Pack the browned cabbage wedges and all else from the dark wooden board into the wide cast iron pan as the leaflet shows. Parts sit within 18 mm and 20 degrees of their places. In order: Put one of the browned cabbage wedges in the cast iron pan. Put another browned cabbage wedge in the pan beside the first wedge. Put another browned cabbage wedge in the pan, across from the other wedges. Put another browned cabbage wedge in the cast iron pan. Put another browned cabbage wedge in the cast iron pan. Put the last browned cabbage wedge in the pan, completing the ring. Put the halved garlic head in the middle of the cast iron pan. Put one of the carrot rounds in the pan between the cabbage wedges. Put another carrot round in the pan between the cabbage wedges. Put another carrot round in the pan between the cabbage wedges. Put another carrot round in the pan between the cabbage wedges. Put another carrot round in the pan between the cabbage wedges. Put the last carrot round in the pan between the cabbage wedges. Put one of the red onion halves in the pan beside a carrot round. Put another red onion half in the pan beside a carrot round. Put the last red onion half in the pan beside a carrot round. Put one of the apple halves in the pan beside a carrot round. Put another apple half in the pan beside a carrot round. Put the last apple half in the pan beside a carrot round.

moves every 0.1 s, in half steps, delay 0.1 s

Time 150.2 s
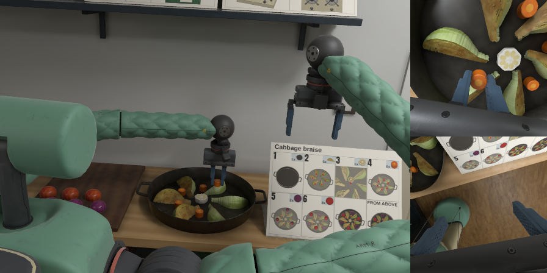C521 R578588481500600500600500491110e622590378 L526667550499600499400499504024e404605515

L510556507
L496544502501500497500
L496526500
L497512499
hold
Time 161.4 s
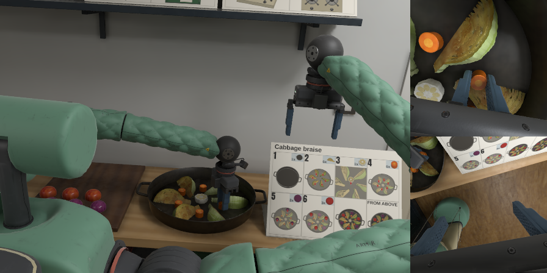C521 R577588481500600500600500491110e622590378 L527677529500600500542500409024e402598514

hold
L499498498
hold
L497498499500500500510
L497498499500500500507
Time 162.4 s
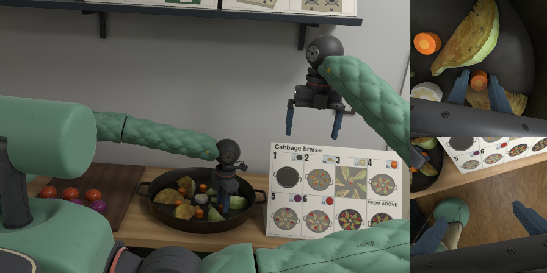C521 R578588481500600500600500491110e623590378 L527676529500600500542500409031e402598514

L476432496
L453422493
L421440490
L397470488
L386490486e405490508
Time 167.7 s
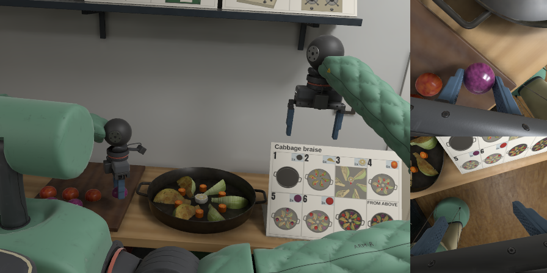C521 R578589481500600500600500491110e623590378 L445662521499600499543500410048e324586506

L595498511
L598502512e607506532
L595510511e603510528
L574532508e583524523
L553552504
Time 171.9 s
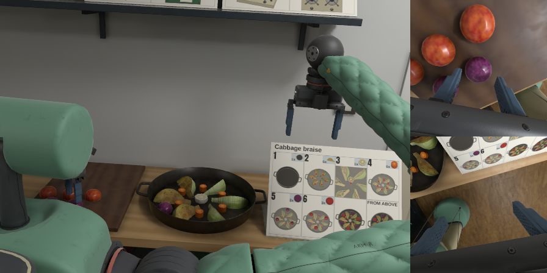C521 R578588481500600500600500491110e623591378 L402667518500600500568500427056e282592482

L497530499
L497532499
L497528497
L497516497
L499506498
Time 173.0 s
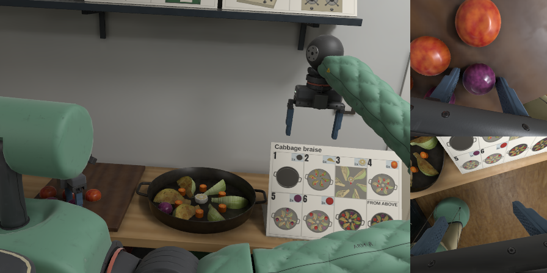C521 R578588481500600500600500491110e623591378 L402676519500600500568500427061e283596484

hold
hold
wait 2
L498498496500500500493
hold
hold
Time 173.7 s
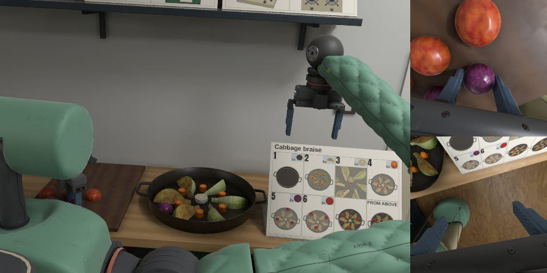C521 R578588481500600500600500491110e623591378 L402676518500600500568500427048e283596484

L497498499
L497498499502500499504
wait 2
L497478499e508486503
L503456501
L525440511
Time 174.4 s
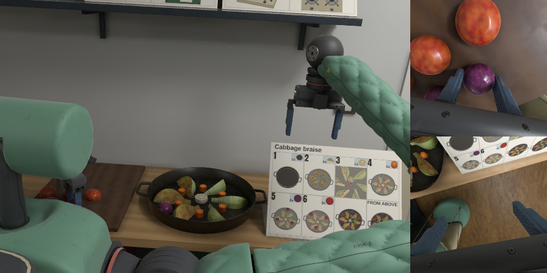C521 R578588481500600500600500491110e623590378 L402673519500600500568500427048e283593483

L548438524
L573454539
L588480548500496500500e595480562
L595494549500494500500e602486563
L595496549500494500500e600496560
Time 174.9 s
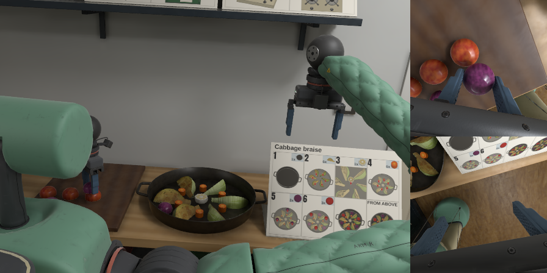C521 R578589481500600500600500491110e623590378 L420662528499600500570500428048e303587496

L592496548502494499500e599500553
L593496550502492499500e605500551
L593498550502492499500e605504546
L595498549501492497500e606512544
L595498549501492497500e605510538
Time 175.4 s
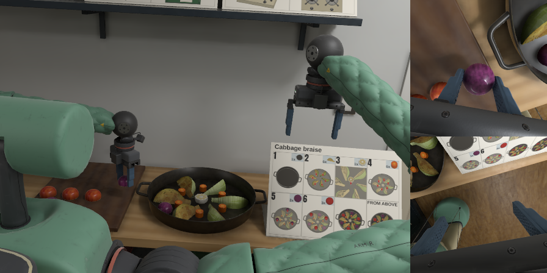C521 R578588481500600500600500491110e623590378 L446662542499600499574500433048e329586508

L593496550502492499500
L596496551502494499500
L596496551502494499500
L594498551502492499500
L593498550502492499500
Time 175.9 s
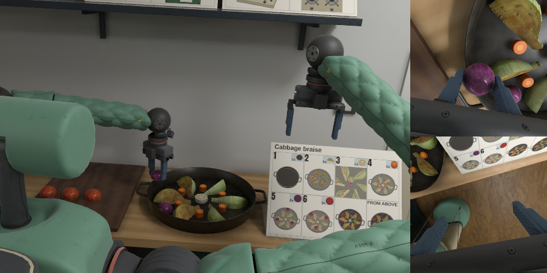C521 R578588481500600500600500491110e623590378 L473662556499600499579500438048e357589515

L593498550502492499500
L593496550502492499500
L593498550502494499500
L591506550502496499500
L576528542504496498500
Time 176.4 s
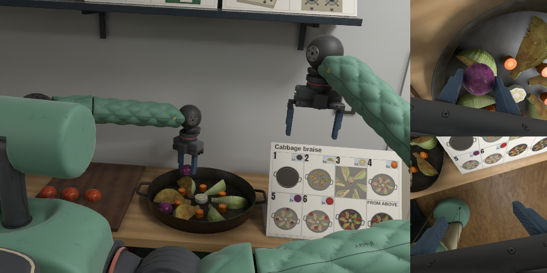C521 R578588481500600500600500491110e623590378 L499663570499600499583500444048e388595516

L559548532
L533558518
L507556506e535542499
L494546501e522534501
L495528498
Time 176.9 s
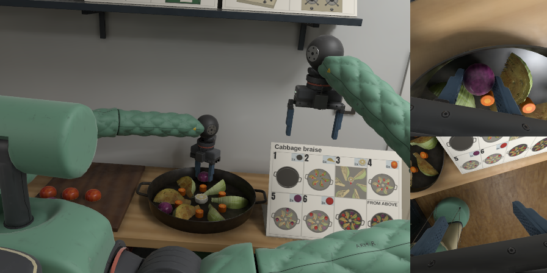C521 R578588481500600500600500491110e622590378 L510676576500600500583500445048e399604516

L497512497
hold
hold
hold
L499500498500500500510
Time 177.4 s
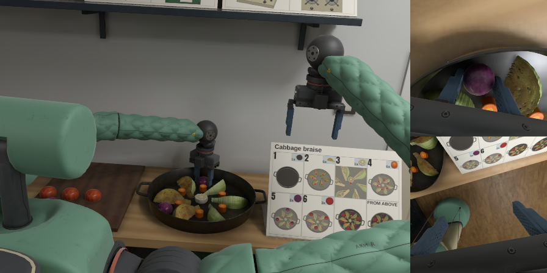C521 R578588481500600500600500491110e623590378 L510679576500600500583500445048e399604516

L499500498500500500508
hold
hold
L497496497
L497478497
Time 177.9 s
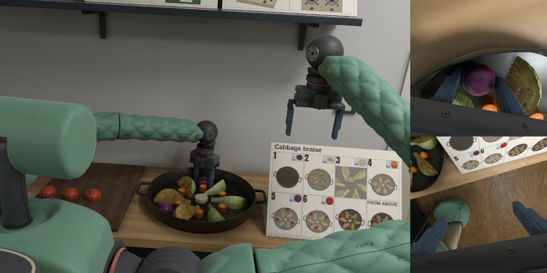C521 R578588481500600500600500491110e622590378 L510679576500600500583500445056e399605516

L494454496
L481428491
L461416483
L431436470500498500500
L408466458500496500500
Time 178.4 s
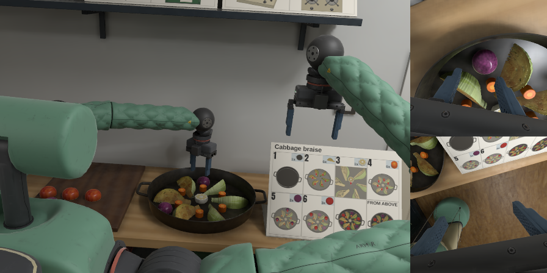C521 R578588481500600500600500491110e622590378 L502663573500600500584500445056e388594516

L396488455500494500500
L395494454498492501500
L396498451498490501500e403488496
L396498451498490501500e404488491
L397498453498492501500e406492488
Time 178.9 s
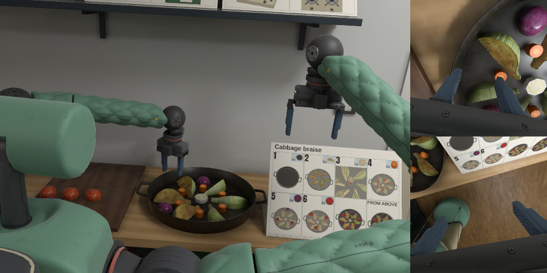C521 R578588481500600500600500491110e623590378 L475662560500600501587500451056e357588515

L392500453498492501500e405496484
L394498452497492499500e405498480
L394498452498490501500
L392500451498490501500
L394498452498492501500
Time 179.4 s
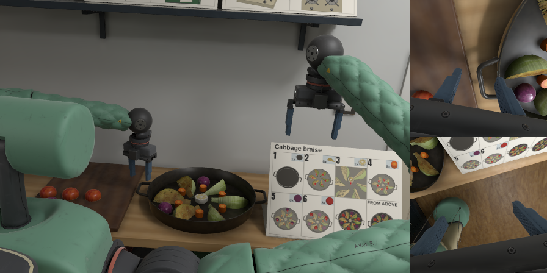C521 R578588481500600500600500491110e623590378 L446662548500600500591500459056e328585507

L395498454500492500500
L395498454500490500500e411502459
L394500452498490501500e414504456
L392498453498492501500e411506450
L392500453498492501500e411510446
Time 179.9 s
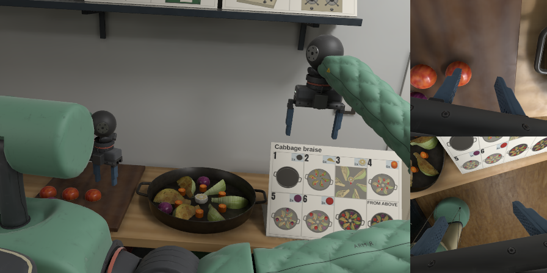C521 R578588481500600500600500491110e623590378 L418662535500600500594500466056e300585494

L394498452498490501500
L395498454498492501500
L398500455500492500500
L403506456e423522434
L414510460
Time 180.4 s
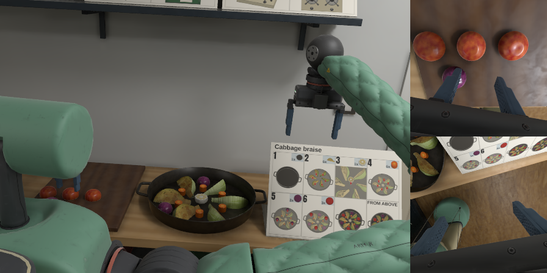C521 R577588481500600500600500491110e623591378 L391663523501600501596499473056e275590474

L441516472499498503500
L467522485
L487514495
hold
hold
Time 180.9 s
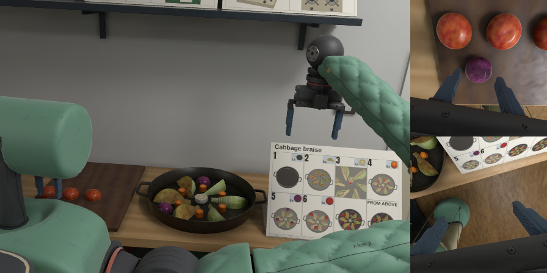C521 R578589481500600500600500491110e623591378 L382667519500600500597500474056e268593468

hold
hold
hold
L497510499499500498506
L497522497
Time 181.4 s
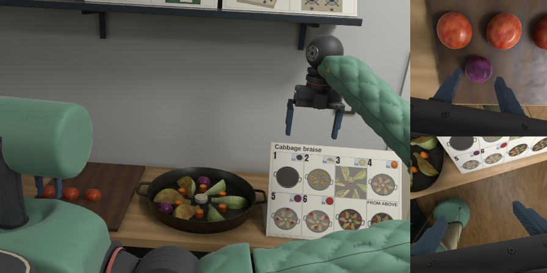C521 R578588481500600500600500491110e623591378 L382667519500600500597500474056e268594468

L497530497
L498532496
L499526498
L497518499e506500508
L497508499e509500509
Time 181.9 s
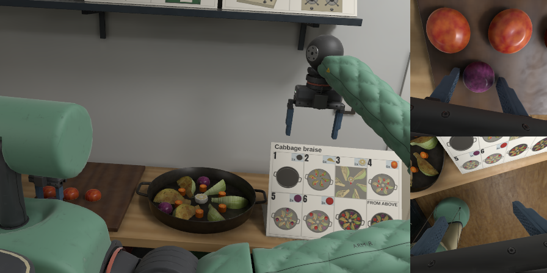C521 R578588481500600500600500491110e623591378 L382675519500600499597500474062e268596469

Le505500506
hold
hold
L499498498500500500480
hold
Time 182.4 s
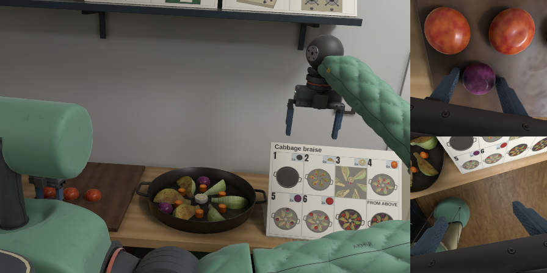C521 R578588481500600500600500491110e623591378 L382675519500600500597500474062e268596469

hold
hold
hold
hold
L497478497502500499492
L501456497
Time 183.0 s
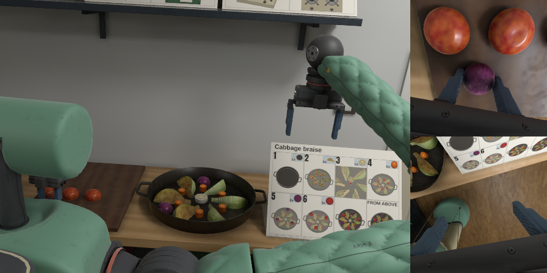C521 R578588481500600500600500491110e623591378 L382674519500600500597500474048e268596469

L526440499
L555438499498500501504
L581456500e568462561
L597480501500498500500e584464572
L604492501502496499500e591472573
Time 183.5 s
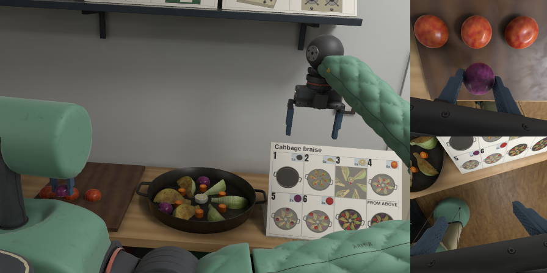C521 R578588481500600500600500491110e623591378 L399662520500600500597500475048e281587479

L605496498502496499500e594480571
L605496498499496498500e598484569
L605496498499494498500e603484565
L605498498502494499500e603490561
L606498500502494499500e605492555
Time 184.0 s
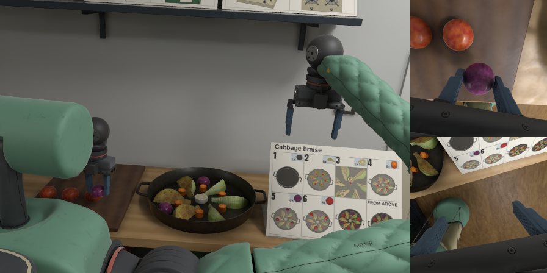C521 R578588481500600500600500491110e623590378 L428662520499600500598501479048e307581496

L604498501499494498500e607492550
L603498499499494498500
L606496500502494499500
L607496499502494499500
L607496499501494497500e613502532
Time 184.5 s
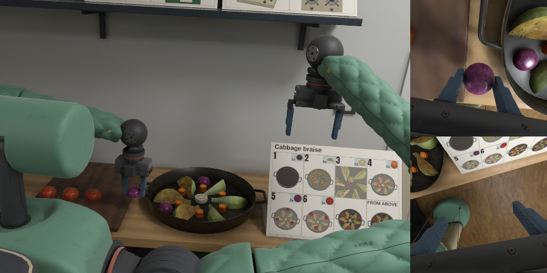C521 R578588481500600500600500491110e623590378 L458662520499600500599501485048e335578507

L607498499501494497500e615502526
L603496499502494499500
L606496500500494500500
L606496500500494500500
L603496499501496497500
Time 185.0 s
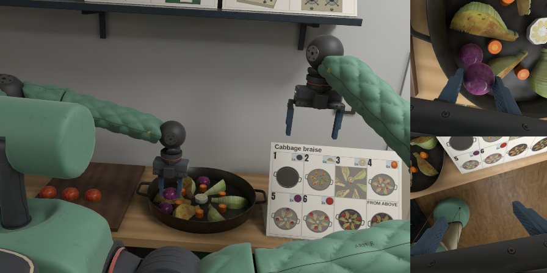C521 R578588481500600500600500491110e623590378 L487662521499600499600501491048e364578512

L606496500501496497500
L604498501502494499500
L605498498502494499500e617516495
L606496500502494499500e617518490
L606498500e615526487
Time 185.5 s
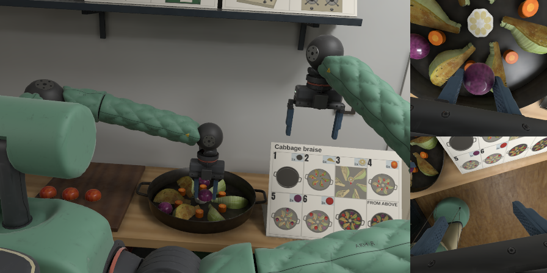C521 R578588481500600500600500491110e623590378 L517662521499600500600501496048e393581511

L601506500501496497500e612532484
L588526499
L566546500
L533558500
L506556499
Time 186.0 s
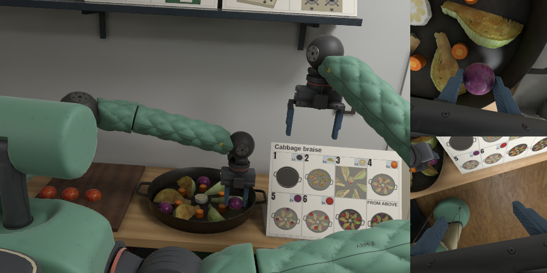C521 R578589481500600500600500491110e622589378 L538672521500600500600500497048e414589508

L496544500
L496526500500500500500
L497510499
hold
hold
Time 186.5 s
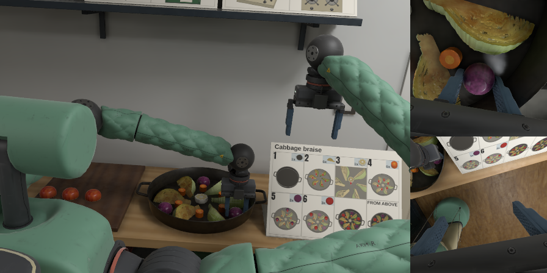C521 R578588481500600500600500491110e622590378 L538679521500600500600500497048e414593509

hold
L497498497500500500510
L497498497500500500508
hold
hold
